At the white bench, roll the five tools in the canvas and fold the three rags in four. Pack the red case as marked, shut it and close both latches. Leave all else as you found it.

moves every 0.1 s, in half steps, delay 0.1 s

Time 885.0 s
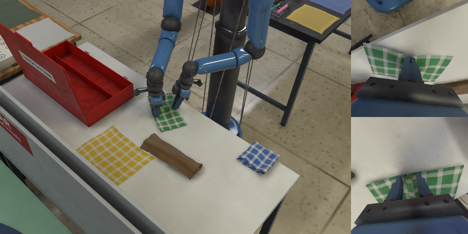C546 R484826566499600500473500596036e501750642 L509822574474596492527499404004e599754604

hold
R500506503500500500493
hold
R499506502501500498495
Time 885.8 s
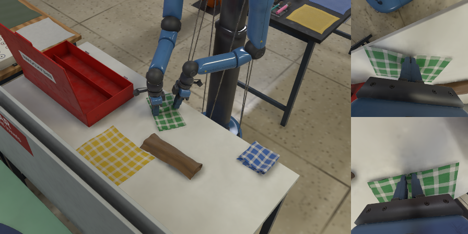C546 R484826566500600500473500596015e501750642 L509822574474596492527500404004e599754604

hold
R500508503500500500494
R500506503500500500494
R502506501501500498495
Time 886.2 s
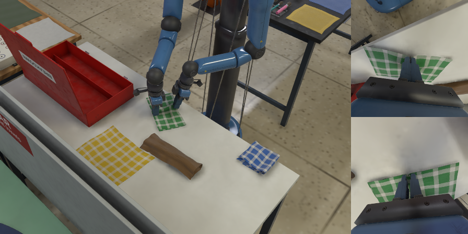C546 R484826566499600500473500596011e501750642 L509822574474596492527499404004e599754604

R500506500501500498495
R499506502500500500495
hold
hold
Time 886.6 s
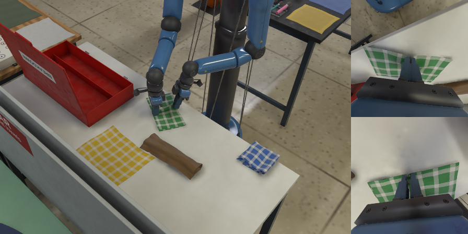C546 R484826566500600500473500596010e501750642 L509822574474596492527500404004e599754604

hold
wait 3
R500504503500500500510
R500504503500500500509
R500504500
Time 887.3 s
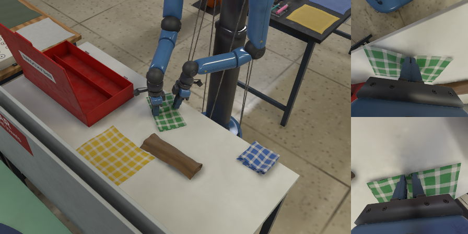C546 R484826566500600499473500596020e501750642 L509822574474596492527500404004e599754603

hold
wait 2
R500504500501500498510
hold
R500504503500500500500
